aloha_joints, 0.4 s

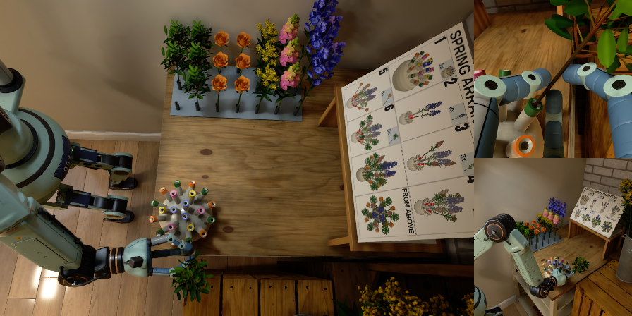R joints 49 35 115 -60 -75 152, 500 -305 160, 98 14 -16, 2 -80 -60, 16, tips 0 -11 145, 15 10 147, -16 11 148. Torso joints 204. Base. Camera 589 -324 955, 4 32 -95, 100 1 4
[0.855, 0.607, 2.011, -1.051, -1.310, 2.647, 0.12, 0.000, -0.011, 0.145, 0.015, 0.010, 0.147, -0.016, 0.011, 0.148, 0.204, 0.000, 0.000, 0.000]

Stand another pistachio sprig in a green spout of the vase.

[0.860, 0.605, 2.015, -1.055, -1.314, 2.646, 0.12, 0.000, -0.011, 0.145, 0.015, 0.010, 0.147, -0.016, 0.011, 0.148, 0.204, 0.000, 0.000, 0.000]
